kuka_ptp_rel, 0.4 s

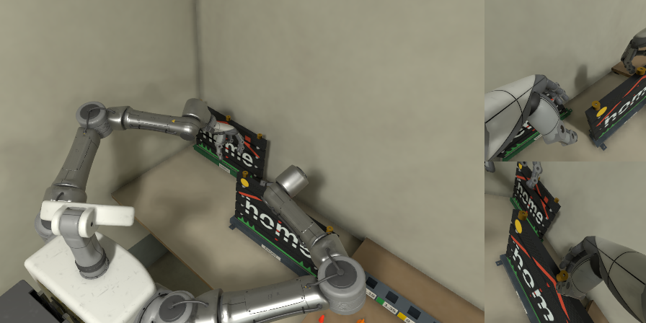R joints 95 74 -86 118 75 -56 53, 666 -212 329, 0 0 -100, 94 34 0, 28, tips 15 28 134, 26 72 135, 7 73 135, -11 44 72. L joints 97 56 -76 103 85 -56 59, 703 55 379, -9 -24 -97, -94 34 0, 68, tips 12 -9 134, 26 -93 136, 7 -93 136, -11 -44 71. Torso joints 702. Base. Camera -131 -519 1270, 62 39 -68, 56 -83 4

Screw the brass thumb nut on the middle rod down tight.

R: PTP_REL {A1 0.04, A2 -0.10, A3 -0.01, A4 -0.14, A5 0.14, A6 -0.04, A7 -0.35}
R: GRIP(15.3)
R: SET_thumb({thumb_x 1.4, thumb_y 5.9, thumb_z 0.0})
R: SET_index({index_x 0.0, index_y -7.1, index_z 0.1})
R: SET_middle({middle_x 0.0, middle_y -7.5, middle_z 0.1})
L: GRIP(68.7)
